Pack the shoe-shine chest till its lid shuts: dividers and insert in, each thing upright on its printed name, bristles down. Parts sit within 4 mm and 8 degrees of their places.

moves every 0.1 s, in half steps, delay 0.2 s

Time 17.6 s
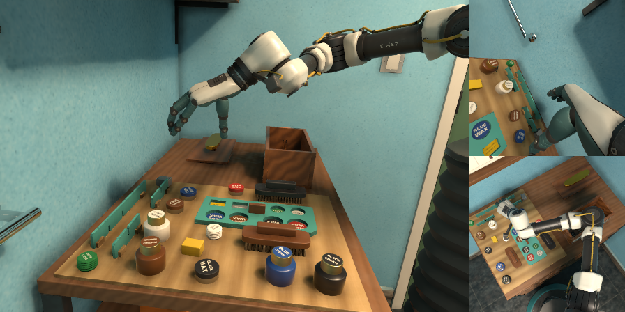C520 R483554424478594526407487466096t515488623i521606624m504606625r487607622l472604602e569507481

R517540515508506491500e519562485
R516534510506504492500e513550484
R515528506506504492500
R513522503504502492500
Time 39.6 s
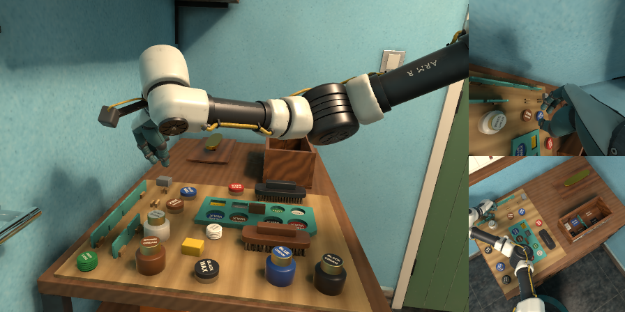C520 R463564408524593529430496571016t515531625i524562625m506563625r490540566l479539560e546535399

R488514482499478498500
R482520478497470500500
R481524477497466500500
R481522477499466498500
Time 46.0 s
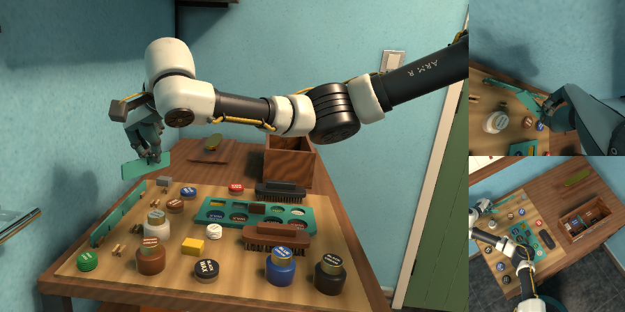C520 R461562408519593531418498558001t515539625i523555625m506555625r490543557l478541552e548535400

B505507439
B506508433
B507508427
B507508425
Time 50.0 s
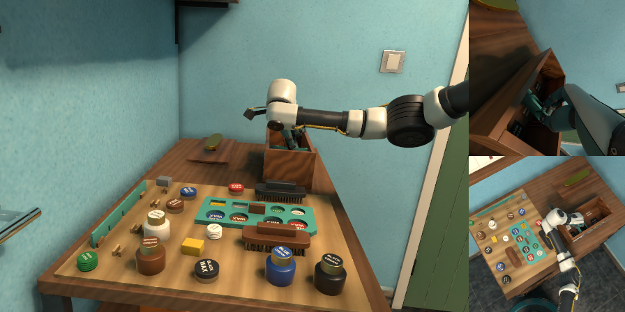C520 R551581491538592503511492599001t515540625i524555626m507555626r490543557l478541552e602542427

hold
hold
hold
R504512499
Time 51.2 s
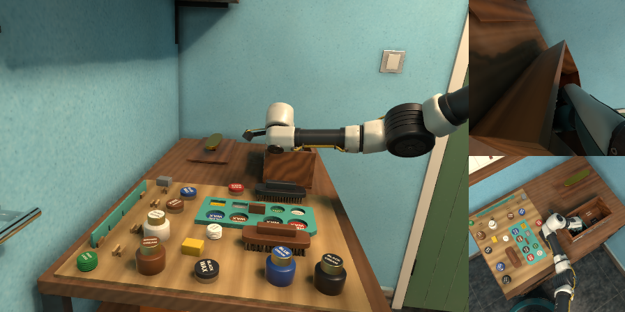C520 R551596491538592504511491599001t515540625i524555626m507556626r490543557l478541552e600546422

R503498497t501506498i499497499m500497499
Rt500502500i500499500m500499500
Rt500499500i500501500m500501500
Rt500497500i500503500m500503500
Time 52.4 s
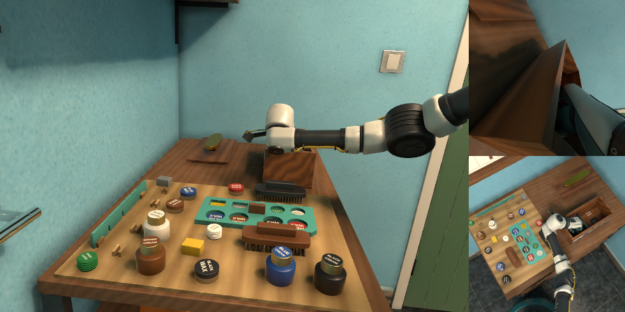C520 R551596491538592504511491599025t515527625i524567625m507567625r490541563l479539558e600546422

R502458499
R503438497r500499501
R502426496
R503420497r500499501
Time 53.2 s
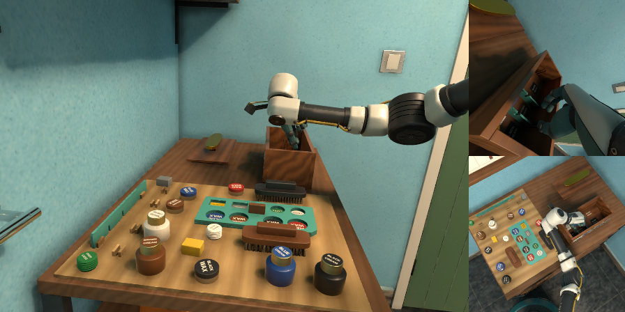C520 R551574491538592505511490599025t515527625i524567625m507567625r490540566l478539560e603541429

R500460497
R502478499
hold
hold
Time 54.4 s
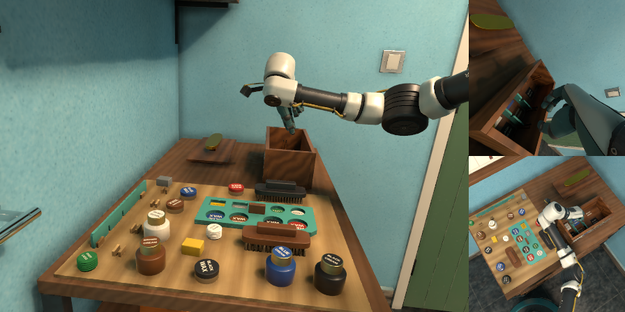C520 R545564489538592506507491599025t515527625i524567625m507567625r490540566l478539560e601537433

B484476558
B482473565
B480470572
B480469575
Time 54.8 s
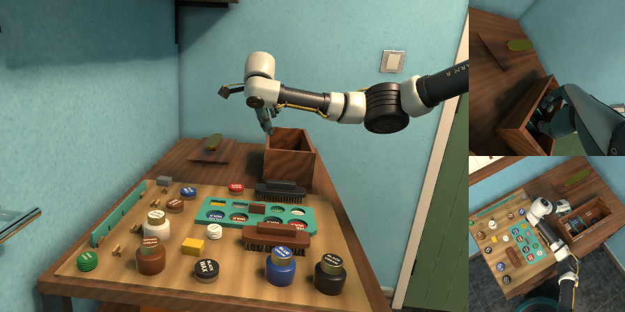C520 R526564482536592512491491599025t515527625i524567625m507567625r490540566l478539560e590537435

B479468577
B478467578
B479468577
B480468577
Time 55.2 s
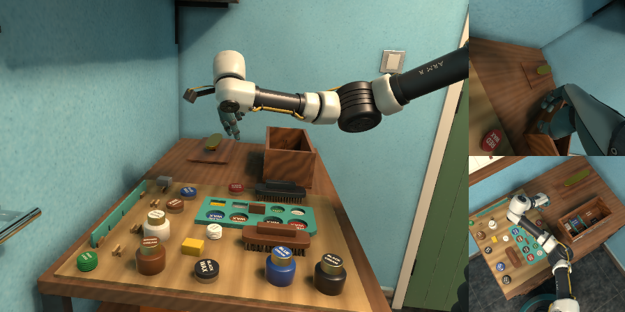C520 R500564466533592520468491594025t515527625i524567625m507567625r490540566l478539560e574537435

B480470573
B481472567
B483475561
B485478554
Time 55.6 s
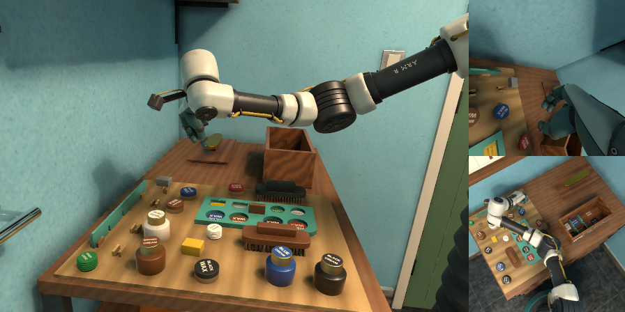C520 R478564445527592527448491585025t515527625i524567625m507567625r490540566l478539560e557537431

B488482545
B490486535
B493490525
B496494514
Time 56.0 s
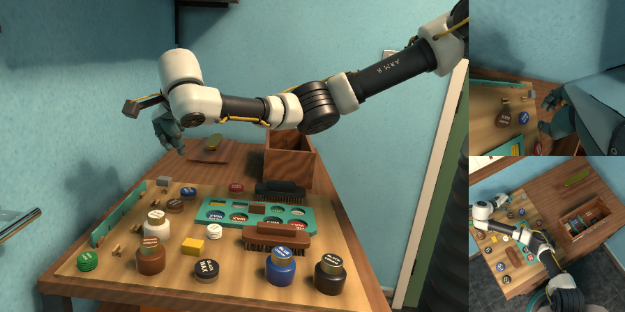C520 R467564427523592531435491576025t515527625i524567625m507567625r490540566l478539560e546537426

hold
hold
R497500500497494503500 B500500500
R487506500495488504500
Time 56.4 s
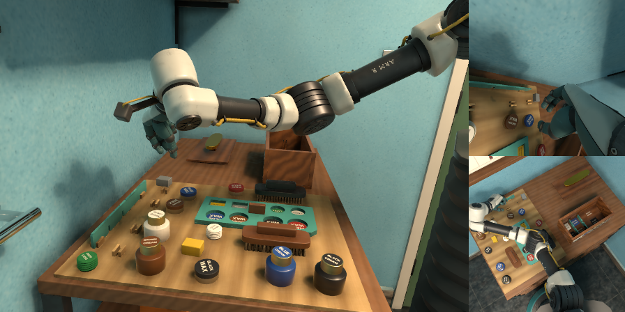C520 R464564423522592532433491573025t515527625i524567625m507567625r490540566l478539560e543537424

R478512502491480505500
R471516503486474509500
R468518502484470508500
R467518501484470508500
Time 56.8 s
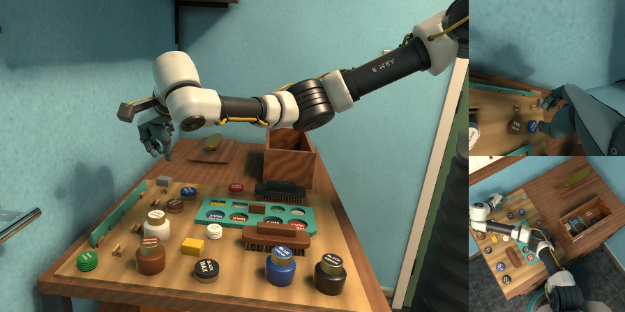C520 R460566423516594529425492566025t515527625i524567625m507567625r490540566l478539560e543536428

R467516498482470507500
R466518499482468507500
R464518501483468504500
R464518501483470504500
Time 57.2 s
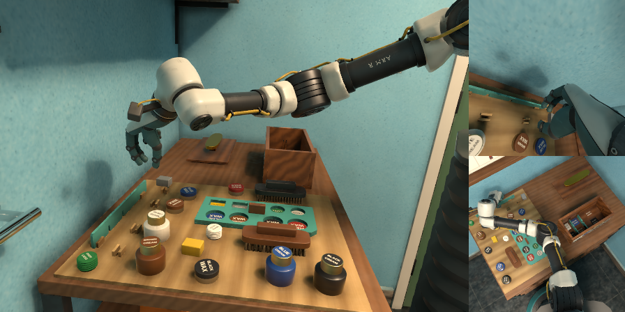C520 R452571423505598520412495548025t515527625i524567625m507567625r490540566l478539560e544531438

R466518499483470504500
R467520501483470501500
R470526501486474501500
R479532499488480502500
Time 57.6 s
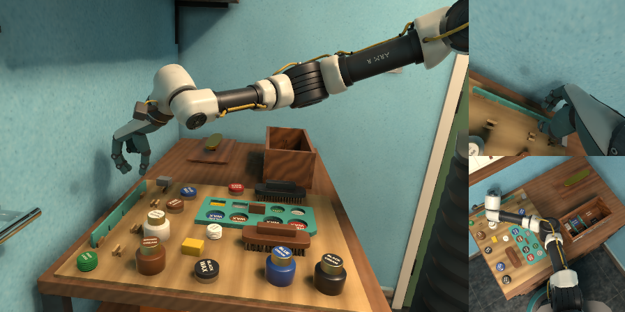C520 R444577423501600508404499527025t515527625i524567625m507567625r490540566l478539560e544526443

R490534498493488501500
R499526498497494503500
R503514497
hold
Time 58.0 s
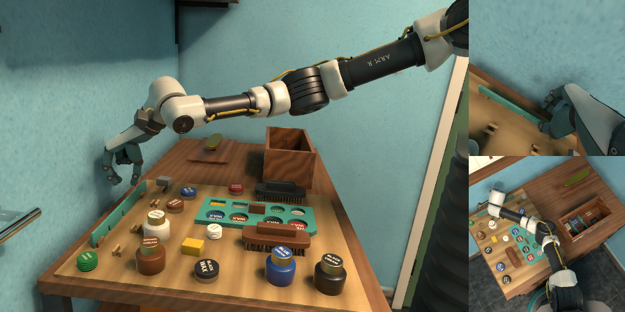C520 R439584422500600500401500514025t515527625i524567625m507567625r490540566l478539560e543529438

hold
hold
R503510500
R503524500
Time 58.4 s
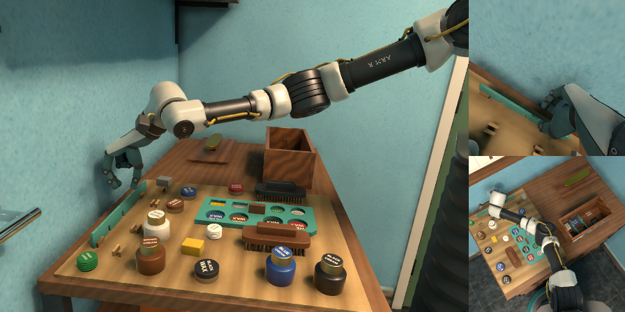C520 R439585422499600500401499514025t515527625i524567625m507567625r490540566l478539560e544531437

R503534500
R503536500502500499500
R503530497
R505520496
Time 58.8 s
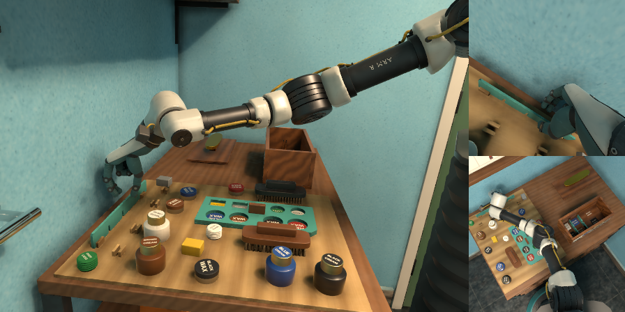C520 R439592423500600500401500514025t515527625i524567625m507567625r490540566l478539560e544533433

R504508499
hold
R506494501
hold
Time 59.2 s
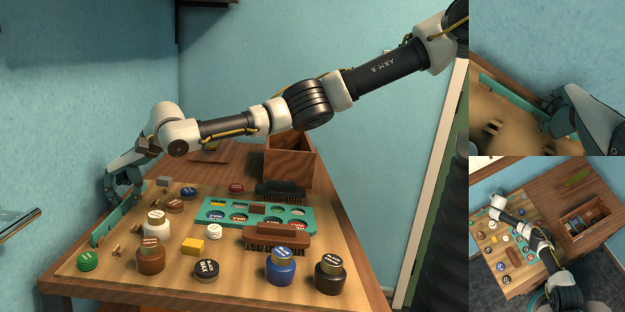C520 R439596422500600501401500514025t515527625i524567625m507567625r490540566l478539560e543536428

hold
hold
hold
hold
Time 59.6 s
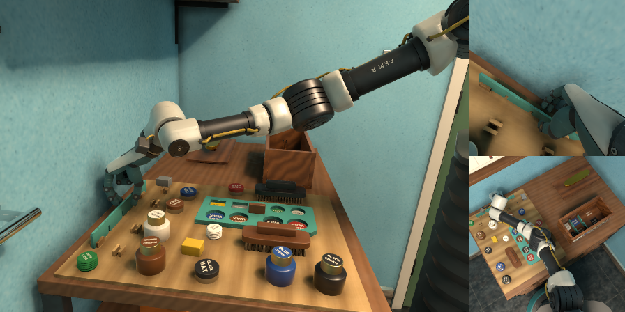C520 R439596422500600501401500514025t515527625i524567625m507567625r490540566l478539560e543536428

R506494501
hold
hold
hold
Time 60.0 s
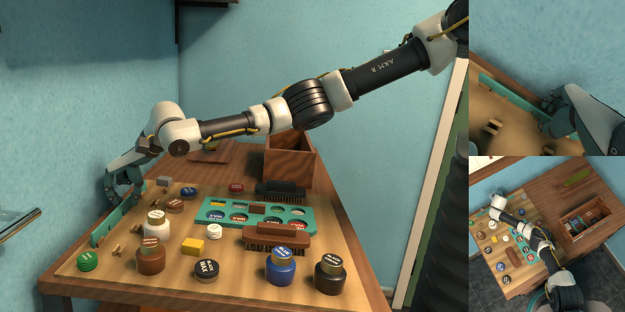C520 R439596422500600501401500514025t515527625i524567625m507567625r490540566l478539560e544536429

Rt500507499i499496500m499495500
hold
Rt500506499i500496500m500495500
Rt500504500i500496500m500495500
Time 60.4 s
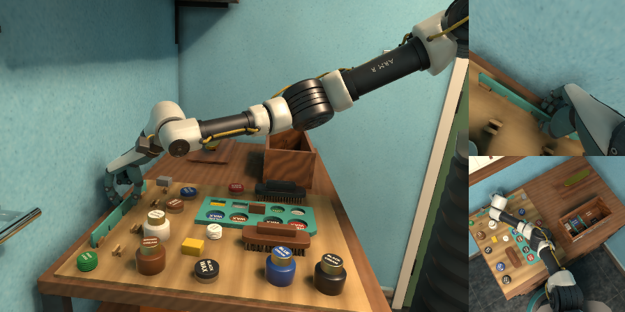C520 R439596423500600501401500514019t515530625i524565625m506564625r490540566l478539560e544536429

Rt500503500i500496500m500495500
Rt500503500i500496500m500495500
Rt500504500i500496500m500495500
Ri500496500m500495500
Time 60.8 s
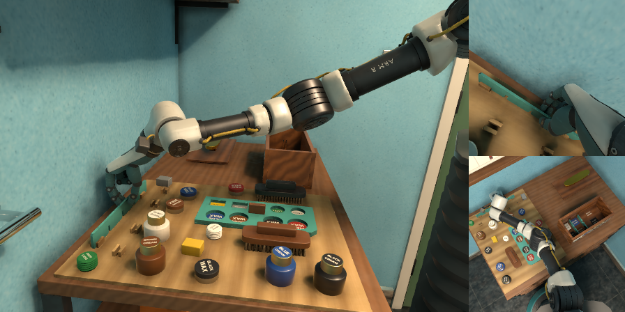C520 R439596423500600501401500514008t515535624i524560625m506558625r490540566l478539560e544536429

Rt500502500i500496500m500495500
Rt500499500i500496500m500500499
Ri500495500m500501499
Rt500504499i500500499m500497499
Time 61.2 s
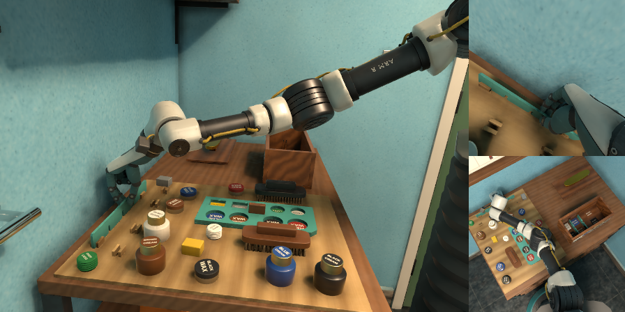C520 R439596422500600501401500514003t515537625i524555625m506554626r490540566l478539560e544536429

Rt501509498i499499499m500494499r500500499l501500498
Rt501512496i499498498m500494498r500500497
R506484498t501510497l501500497
R506466498m499494497r500500497
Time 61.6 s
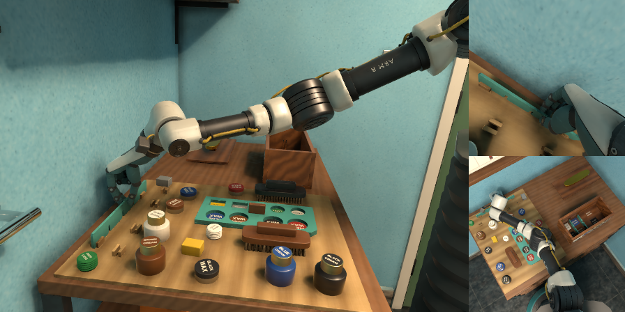C520 R439596423500600501401500514001t515537625i524554625m507553626r490540565l479539559e544536429

R513448484498494501500r500500497l501500497
R530442458498484501500r500500497
R542442435500476500500
R551448420500470500500i499496499r500501497l500500498
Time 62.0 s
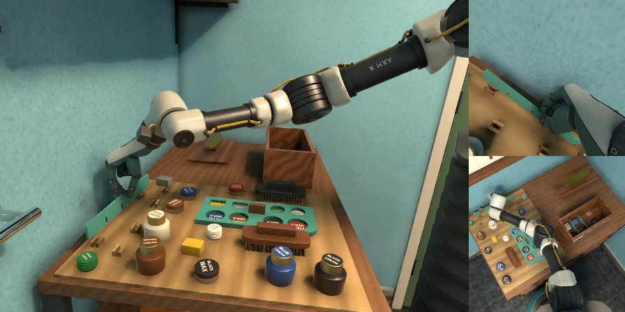C520 R440589420500600501401499510001t515538624i524554625m506553626r490540561l479539555e544533434

R553454413500468500500
R553456413500468500500
R553454413499468498500r500501498l500501498
R552454411499468498500
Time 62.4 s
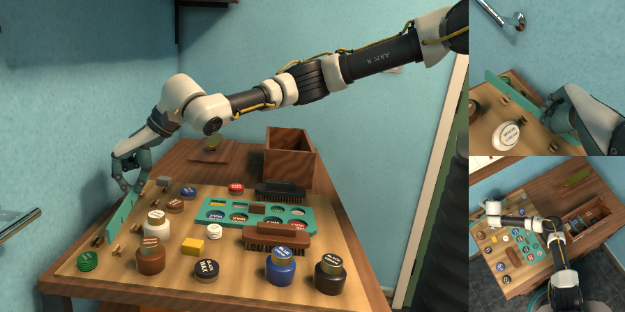C520 R450579403499600501401499489001t515538624i524554625m506553626r490540558l479539553e546525446

R551454414498468501500
R551454414498468501500t500509497r500501499l500501499
R548458420499470498500
R541464427499474498500
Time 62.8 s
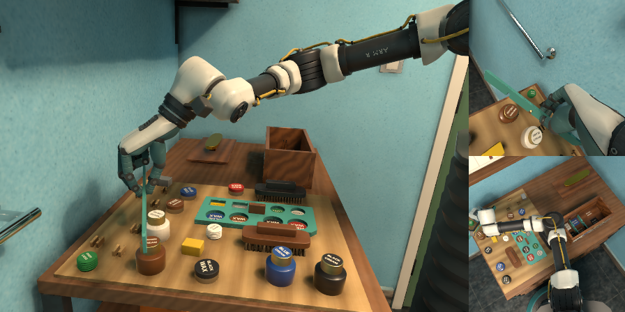C520 R461570384498600501406498465001t515538624i524554625m506553626r490541557l478540552e544519449

R533470442498480501500r499501499l500501500
R524478460500486500500
R515486477500490500500
R508492491
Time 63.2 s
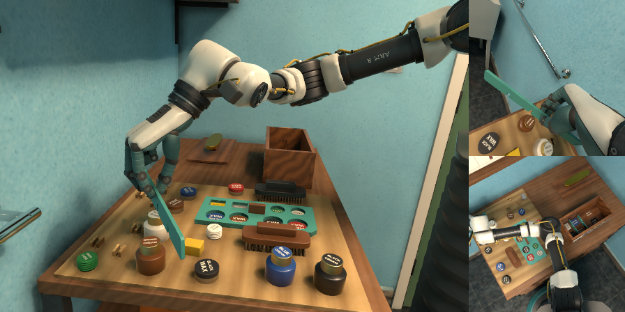C520 R469563370498600500414498449001t515538624i524554625m506553626r490542556l478542551e544525444

hold
hold
hold
hold
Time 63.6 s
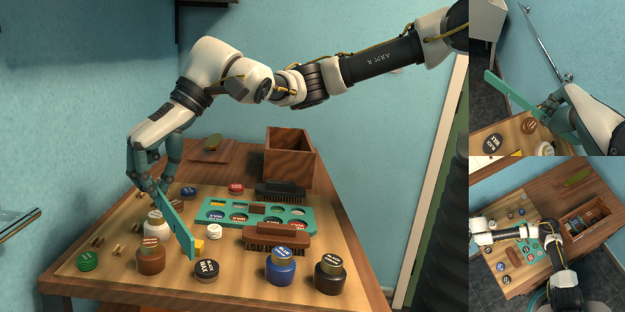C520 R470562368498600500415498447001t515538624i524554625m506553626r490543556l478542551e544527442

hold
R500498497
hold
R502498499
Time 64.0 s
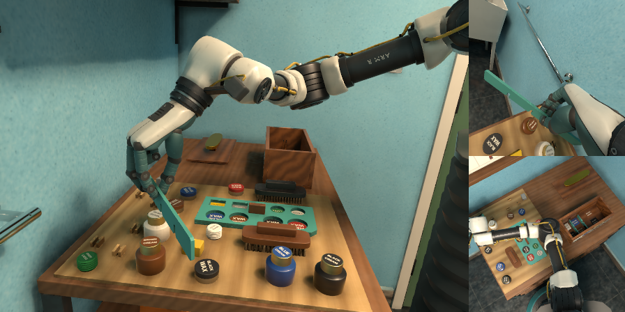C520 R470562368498600500415498447001t515538624i524554625m506553626r490543556l478542551e544527442

hold
hold
Rt499508498i499497499m499494497
B497500494
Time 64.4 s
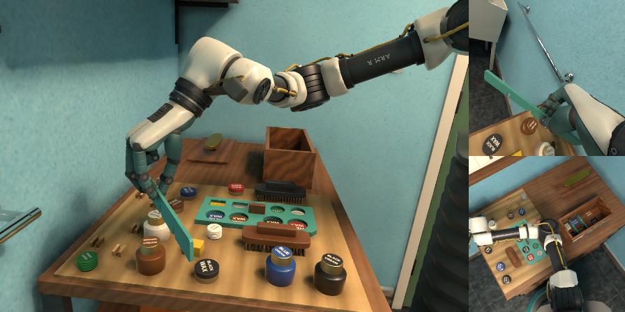C520 R470563368498600500415498447001t515538624i524554625m506553626r490543556l478542551e544528441

B491501483
B484502470
B478503459
B473504448
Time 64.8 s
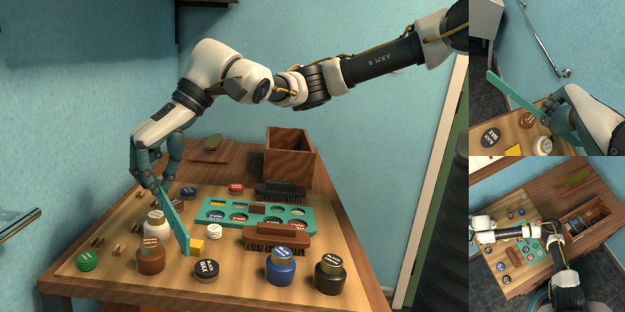C520 R471563375498600500414499450001t515538625i523555625m506553625r490543556l478542551e547528445

B468505440
B465505433
B463506428
B461506425
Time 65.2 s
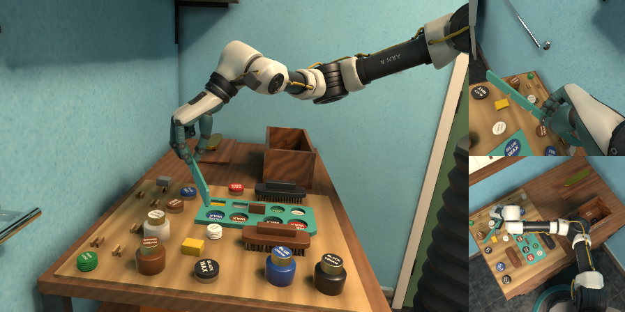C520 R482563414498600500406498465001t515538625i523555625m506553625r490543556l478542551e566527469

B460506425
B461507426
B463507428
B466505434
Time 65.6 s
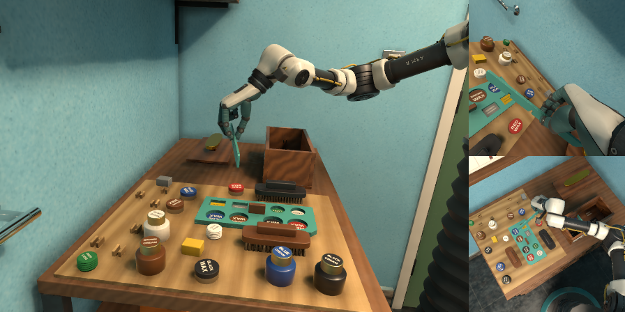C520 R506563463498600501401498487001t515538625i523555625m506553625r490543556l478542551e599528496

B469504441
B474504451
B480503461
B486502472
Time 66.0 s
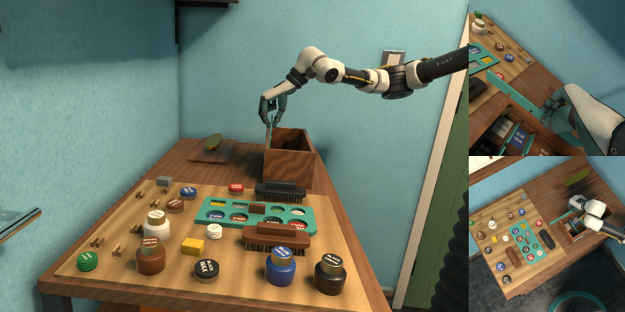C520 R535562500498600501400498506001t515538625i523555625m506553625r490543556l478542551e634528515

B492501484
hold
hold
hold
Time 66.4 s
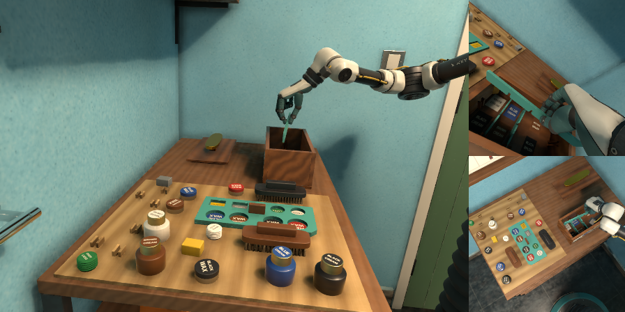C520 R548562512498600501401498513001t515538625i523555625m506553625r490543556l478542551e651528520

hold
Rt498508497i500497499m500494497
hold
hold
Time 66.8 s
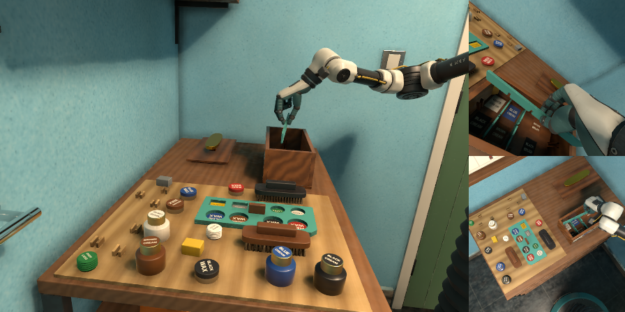C520 R547563511498600501401498513001t515538625i523555625m506553625r490543556l478542551e651528521

hold
R510502510500502500500
R518506519500504500500
R515514516
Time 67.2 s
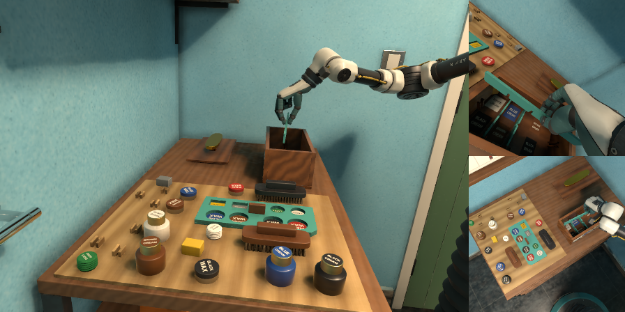C520 R547563511498600501401498513001t514537624i524554625m506553625r490543556l478542551e651528521

R509522508498502501500
R506516501
hold
R500496497
